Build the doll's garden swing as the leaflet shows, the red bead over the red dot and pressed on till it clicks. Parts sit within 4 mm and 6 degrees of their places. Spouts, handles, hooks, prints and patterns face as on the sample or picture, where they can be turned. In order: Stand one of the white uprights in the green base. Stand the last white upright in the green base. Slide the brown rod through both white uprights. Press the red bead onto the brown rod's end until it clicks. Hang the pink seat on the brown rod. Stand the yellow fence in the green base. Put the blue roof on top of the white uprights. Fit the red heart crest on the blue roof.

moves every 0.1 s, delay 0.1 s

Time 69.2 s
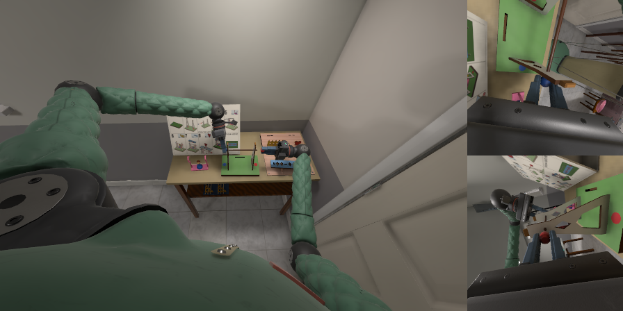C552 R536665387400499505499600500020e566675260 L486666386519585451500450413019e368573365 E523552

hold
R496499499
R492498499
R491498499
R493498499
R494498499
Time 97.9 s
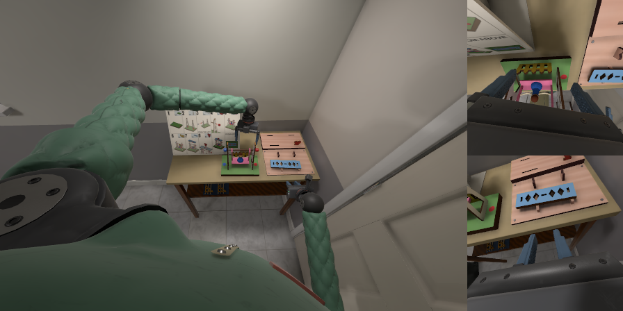C552 R576690351497564577600500503034e575682185 L520671409496598479594496465110e407581383 E523552

L533497495503519497500e534499509
L535500492503519497500
L535502491503519498500
L536501491503520498500
L536502491502519497500
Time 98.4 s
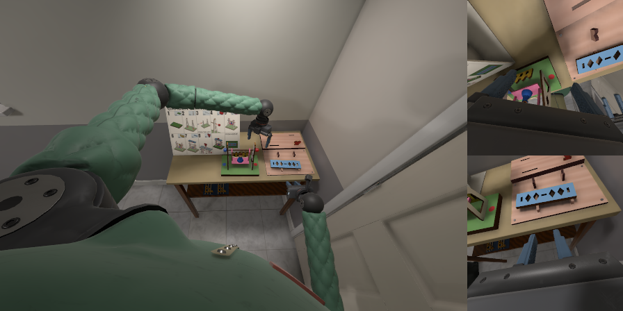C552 R576690351497564577600500503034e575682185 L537672407494599486575495434110e423581386 E523552

L534503490502519497500
L534505488503519497500e535503503
L532508486503519498468
L530510485503519498500
L530512483503519497500
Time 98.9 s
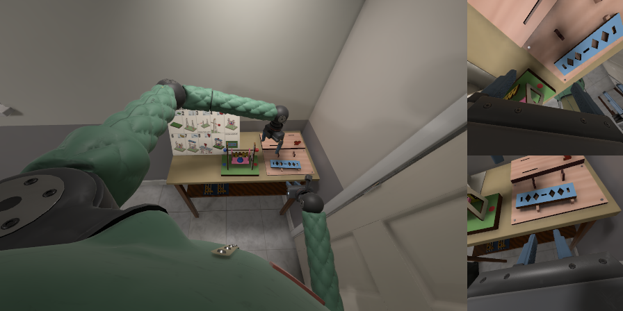C552 R576690351497564577600500503034e575682185 L554676401495599492548495412089e438583388 E523552

R500499499 L529513483503519497500
L528514483502519497500
L529513483502519497500e531508497
L529514483503519497500
L528513484503519498500
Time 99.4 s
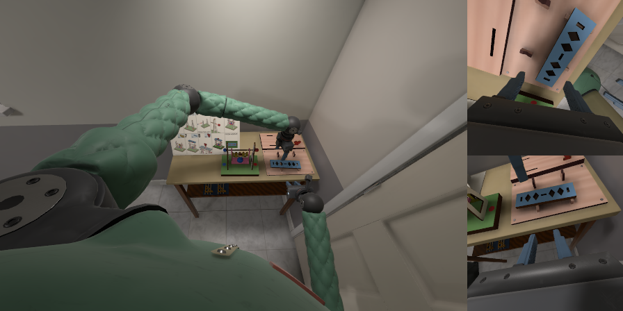C552 R576690351497564577600500503034e575682185 L570683393498600497515498401078e452587386 E523552

L523515486502516498500
L517515489502512498500
L509513494501507499500
L504509496500503499500
L501505498
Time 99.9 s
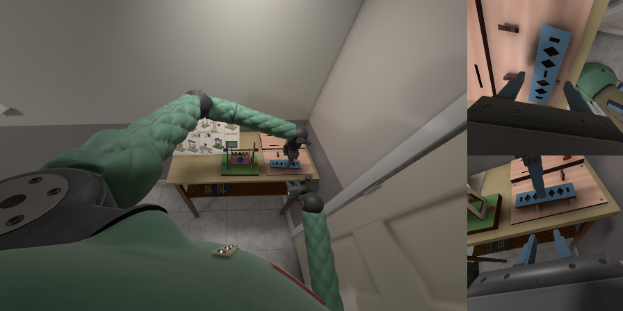C552 R576690351497564577600500503034e574682185 L578691388500600500495500400078e459592384 E523552

L499502499
hold
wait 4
L498498500
hold
hold
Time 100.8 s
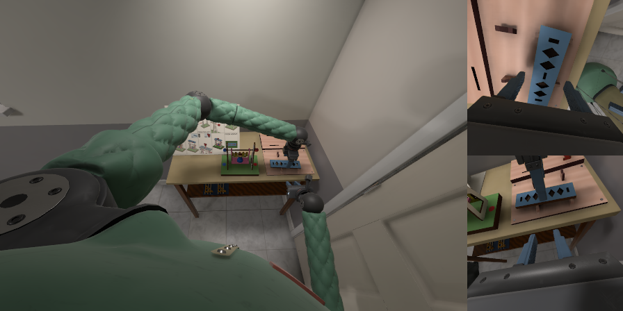C552 R576690351497564577600500503034e574682185 L578692388500600500496500400078e459592384 E523552

L499499499
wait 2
L499501499
L499504499
L499509499
L499513499e507508496
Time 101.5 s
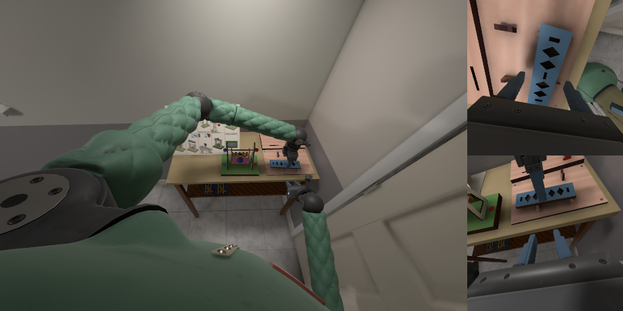C552 R576690351497564577600500503034e574682185 L578694388500600500496500400078e460594384 E523552

L499515499e508508496
L500514499
L499510499
L499505499
hold
